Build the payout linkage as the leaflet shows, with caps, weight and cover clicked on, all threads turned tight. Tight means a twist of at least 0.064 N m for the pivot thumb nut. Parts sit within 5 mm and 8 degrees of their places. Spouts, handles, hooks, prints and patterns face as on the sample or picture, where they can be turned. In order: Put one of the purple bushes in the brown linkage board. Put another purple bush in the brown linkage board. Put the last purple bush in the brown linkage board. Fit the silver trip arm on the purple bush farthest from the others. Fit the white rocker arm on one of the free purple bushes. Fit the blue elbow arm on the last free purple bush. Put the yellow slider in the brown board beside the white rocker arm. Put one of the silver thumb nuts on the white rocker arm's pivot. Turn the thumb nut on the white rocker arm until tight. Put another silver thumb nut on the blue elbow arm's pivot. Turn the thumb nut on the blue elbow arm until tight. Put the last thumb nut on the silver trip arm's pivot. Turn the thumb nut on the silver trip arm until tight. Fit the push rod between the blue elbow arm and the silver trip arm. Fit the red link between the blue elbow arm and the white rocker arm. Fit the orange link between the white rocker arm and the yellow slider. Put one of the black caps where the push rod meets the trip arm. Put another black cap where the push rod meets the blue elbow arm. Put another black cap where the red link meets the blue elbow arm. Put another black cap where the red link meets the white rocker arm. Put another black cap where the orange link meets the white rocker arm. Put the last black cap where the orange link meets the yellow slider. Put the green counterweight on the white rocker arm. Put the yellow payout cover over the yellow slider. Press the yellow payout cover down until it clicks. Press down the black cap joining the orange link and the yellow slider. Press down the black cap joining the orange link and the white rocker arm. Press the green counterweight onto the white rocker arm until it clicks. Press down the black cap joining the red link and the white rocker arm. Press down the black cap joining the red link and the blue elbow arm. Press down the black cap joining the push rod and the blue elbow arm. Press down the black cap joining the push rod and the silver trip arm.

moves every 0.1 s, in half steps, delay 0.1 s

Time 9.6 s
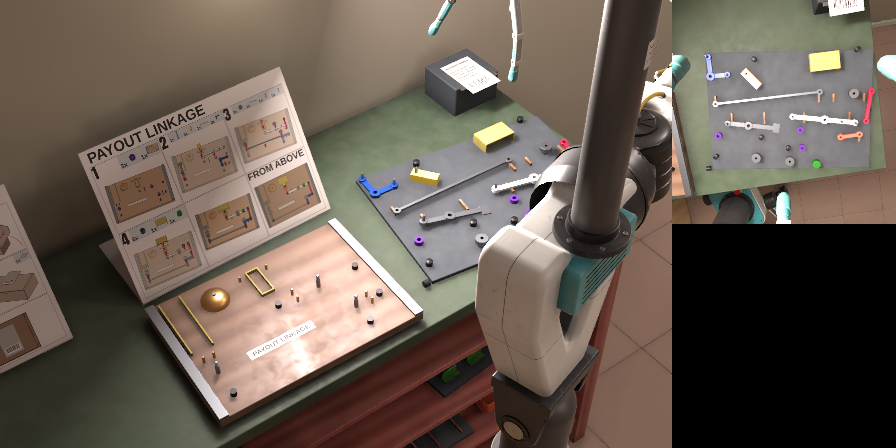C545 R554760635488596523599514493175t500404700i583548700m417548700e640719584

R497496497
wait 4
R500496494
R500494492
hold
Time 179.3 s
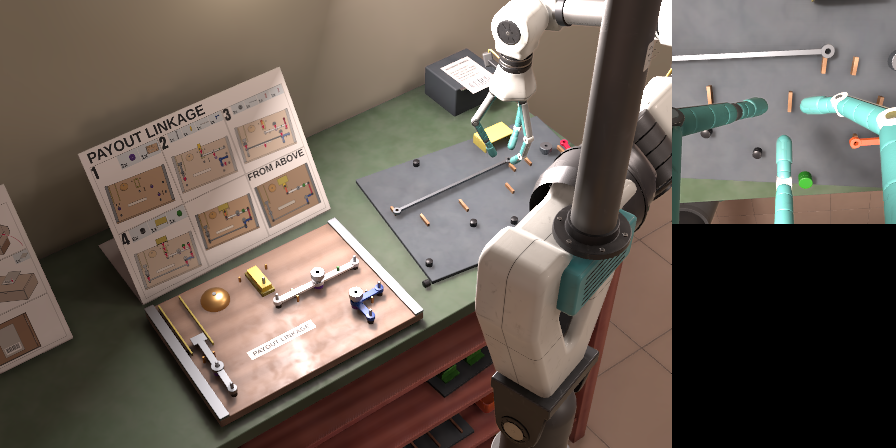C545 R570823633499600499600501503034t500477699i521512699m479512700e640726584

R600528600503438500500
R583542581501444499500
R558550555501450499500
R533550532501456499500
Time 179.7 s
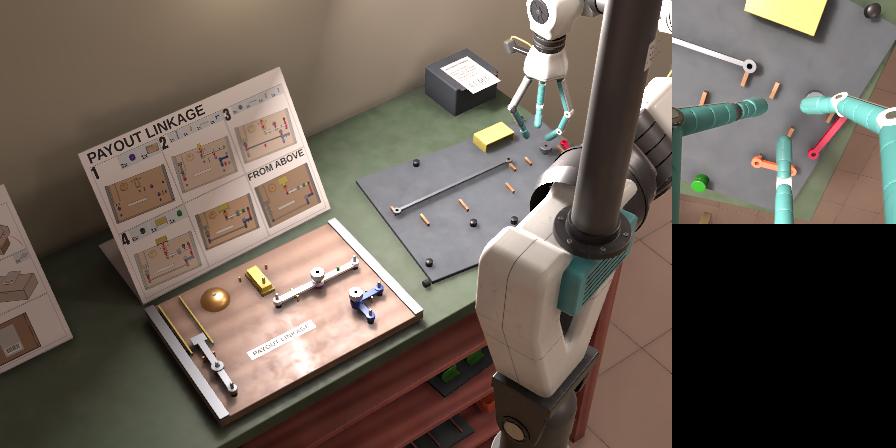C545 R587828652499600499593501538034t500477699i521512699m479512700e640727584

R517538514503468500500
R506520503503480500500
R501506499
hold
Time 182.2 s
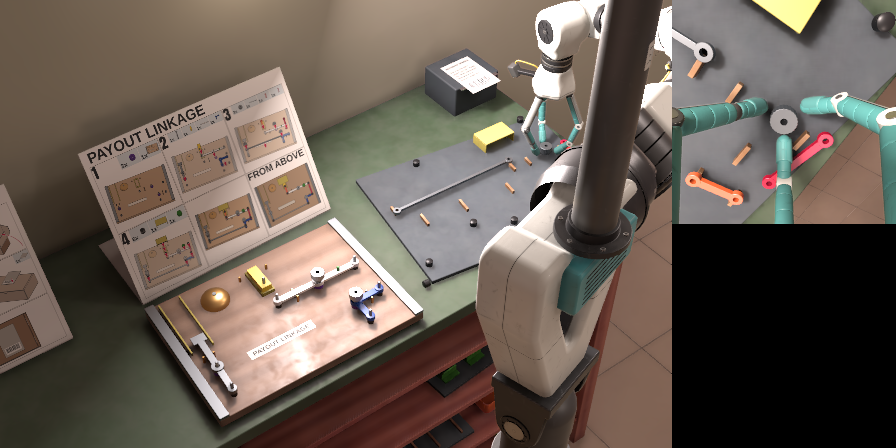C545 R592842656500600500583500556034t500477699i520512699m480512700e636734586

Rt500504500i496498500
Rt500504500i496498500m505497500
Rt500504500i496498500m505497500
Rt500504500i496498500m505497500
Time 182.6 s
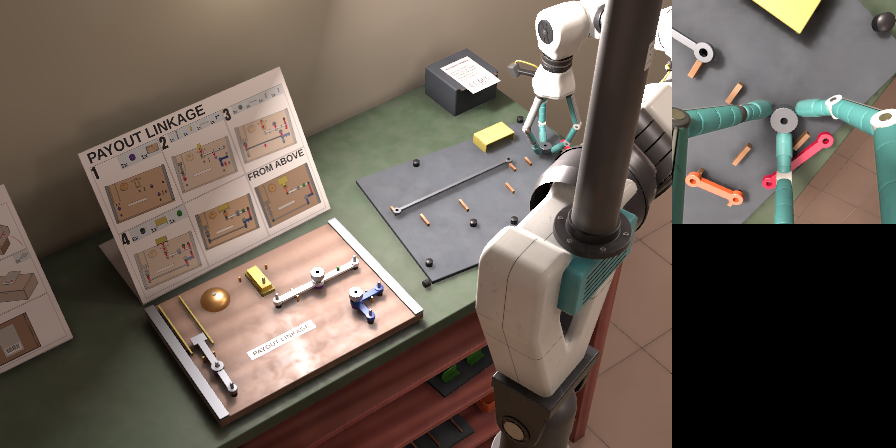C545 R592842656500600500583500556023t500482699i516509700m485509700e636734586

Rt500501500i498499499m503498499
Rt500505498i493496497m508495496
Rt500509496i487493495m513492494
Rt500511496i486492495m514492494
Rt500510497
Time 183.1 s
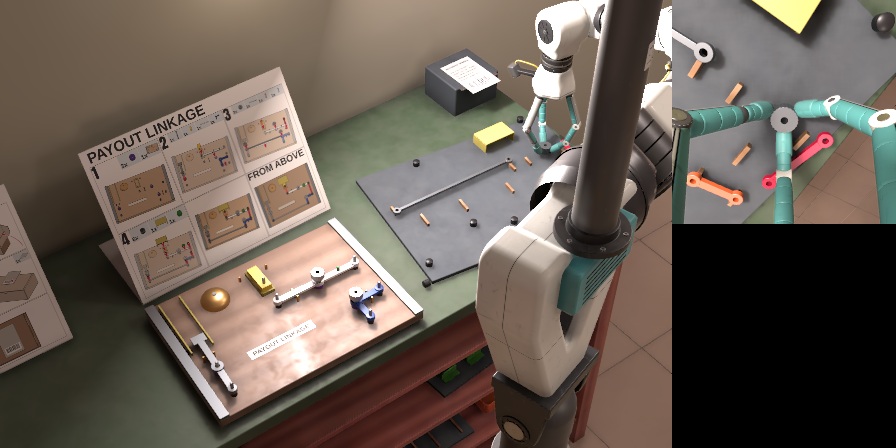C545 R592842656500600500583500556020t500483699i515508699m487508699e636734586

hold
hold
R500476497
R497452494500498500500
R487420485500492500500
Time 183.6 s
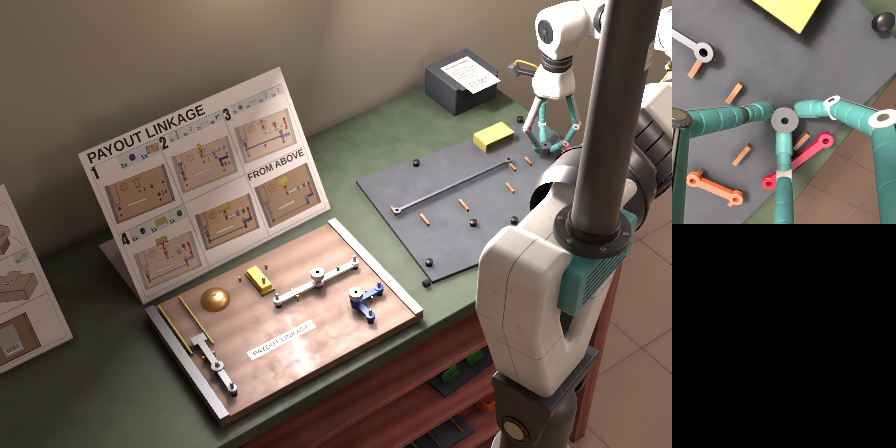C545 R592842656500600500583500556019t500484698i514508699m487508699e636734586

R468406467500484500500
R436410440500476500500
R406428414500468500500
R382454394500464500500
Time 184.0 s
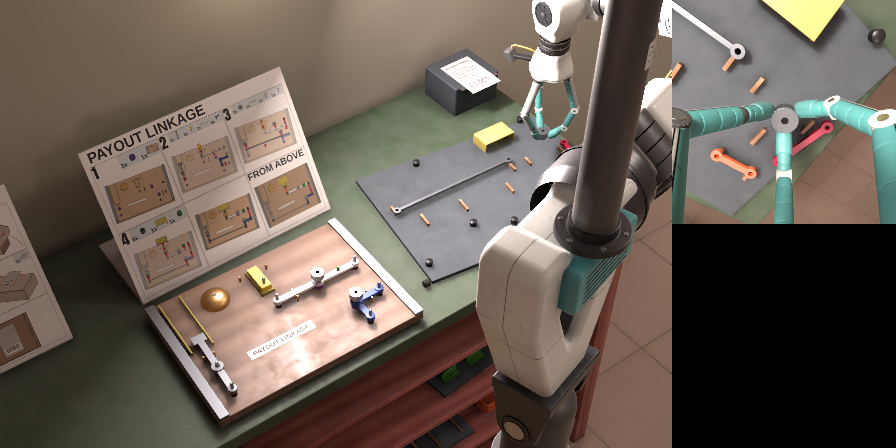C545 R588829653500600500578500562019t500484698i514508699m487508699e640728584

R371474386500460500500
R369488382499456501500
R369494382499452501500
R371498383499450501500e457544522
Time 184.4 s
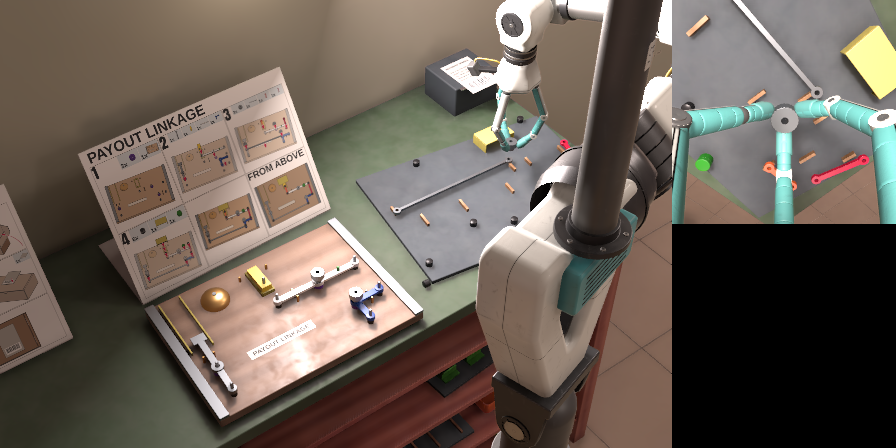C545 R571823638500600501565499576019t500484698i514508699m487508699e639728585

R369498382499448499500e444550527
R369498382499444499500
R369496382499442501500
R371498383499440501500
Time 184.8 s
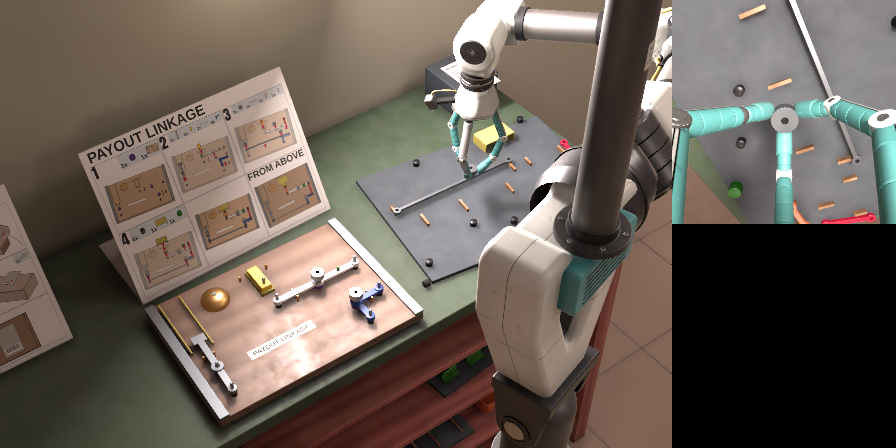C545 R546823616500600500538500593019t500484698i514508699m487508699e630736589

R371496383499440501500
R369496382500438500500
R369496382500438500500
R369498382500436500500
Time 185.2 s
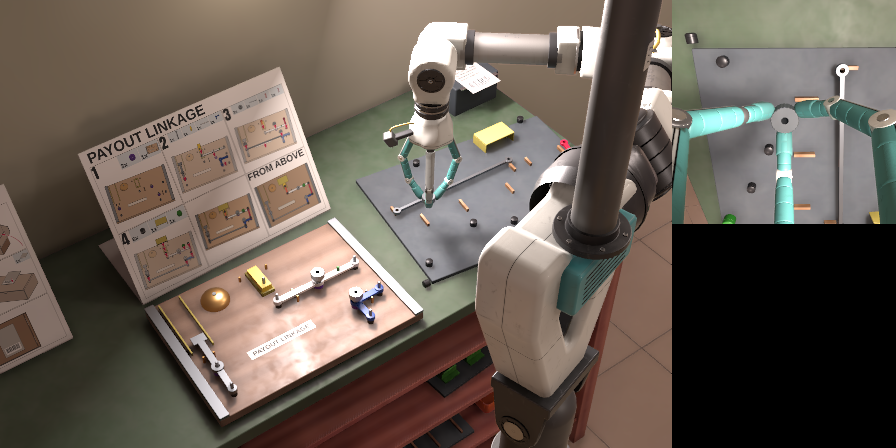C545 R525823598500600500504500600019t500484698i514508699m487508699e613747594

R371498383500436500500
R371496383500436500500
R371498383500436500500
R371496381500436503500
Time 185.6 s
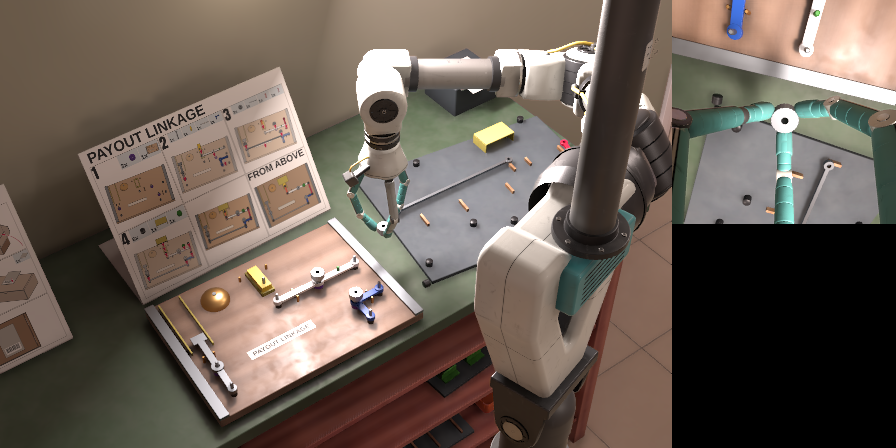C545 R503823579500600500468500595019t500484698i514508699m487508699e590756595

R371496383500438503500
R371496381500438503500
R371498383500440500500
R371498383500442500500
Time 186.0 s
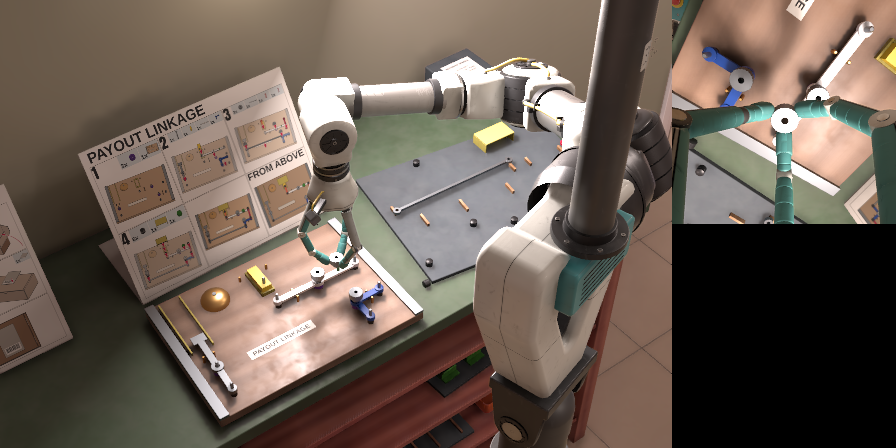C545 R482823560500600500436500577019t500484698i514508699m487508699e564760591

R371498383501444501500t500509498i485492495m514493495
R372498382500448503500
R372498382500450503500e365490416
R375498388500454503500e374490409
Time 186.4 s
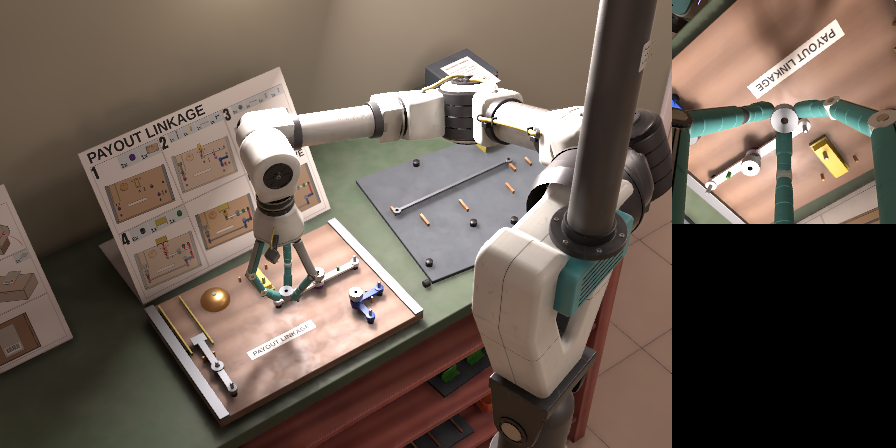C545 R463823543501600500417501556019t500484699i514508699m487508699e539760581

R384504393500456503500
R401512409500460503500
R422524426501462501500
R448532451501468501500
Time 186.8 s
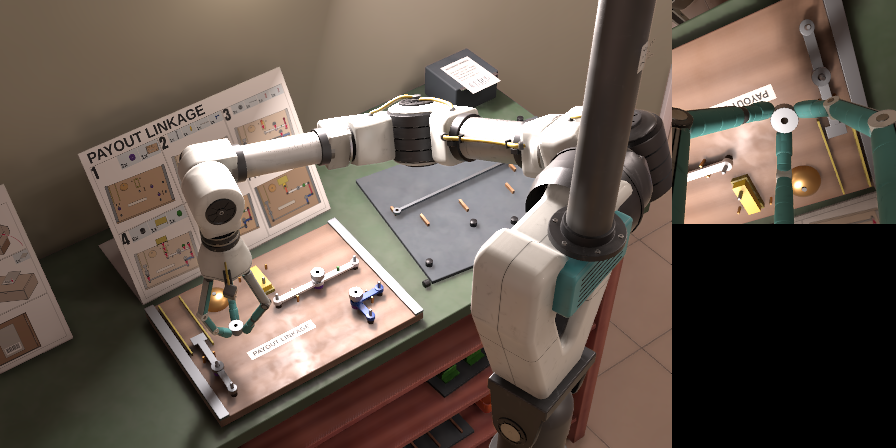C545 R440824523500600500404500529019t500484699i514508699m487508699e519757565

R468534470500472503500
R485526486499482501500
hold
hold
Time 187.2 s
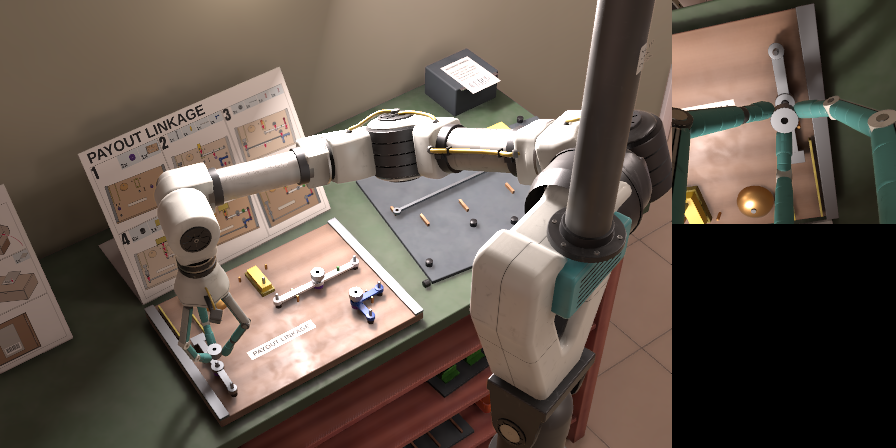C545 R433829517500600500401500513019t500484699i514508699m487508699e513757558

hold
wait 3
R501500499
hold
hold
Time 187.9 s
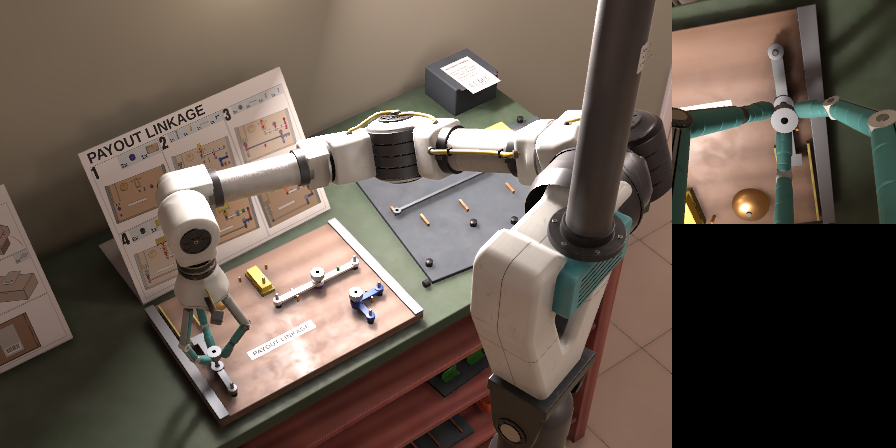C545 R433830517500600499401500511019t500484699i514508699m487508699e513758558

R501500496
R503502494
R503504494
R501508496
R501510499
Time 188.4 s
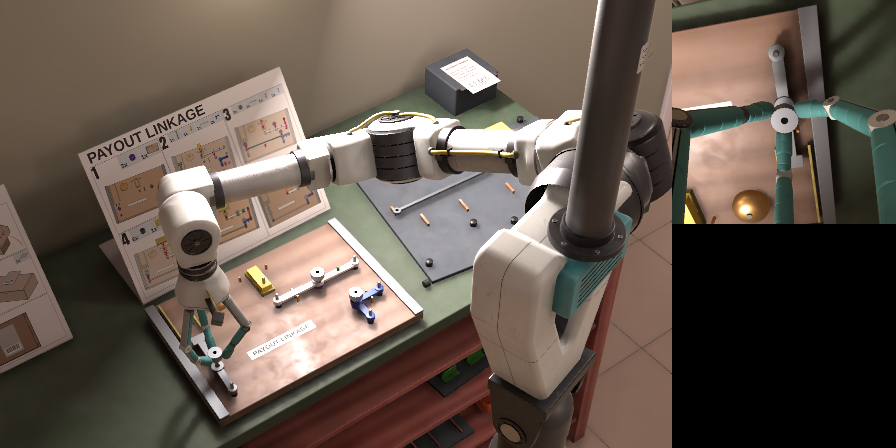C545 R433831517500600499401500511019t500484699i514508699m487508699e513758558

R501514499
R501514499
R500510497
R500504497
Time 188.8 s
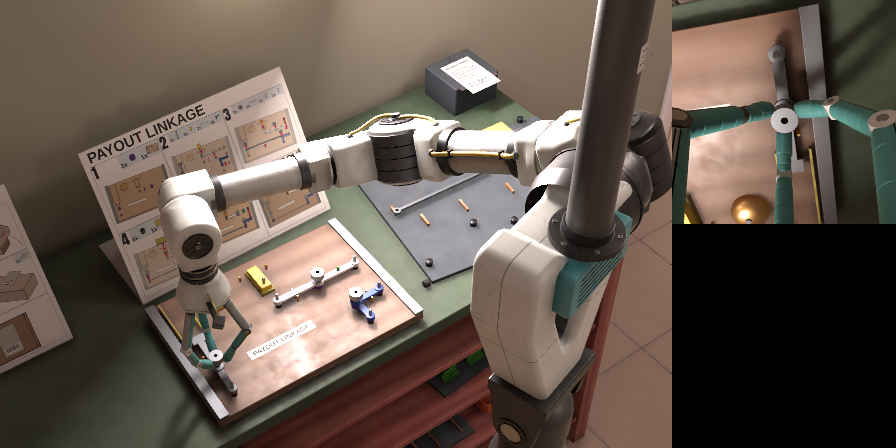C545 R433833517500600499401500511019t500484699i514508699m487508699e513759558

hold
hold
R501500496501548499500
R501500496501598499500e503520489
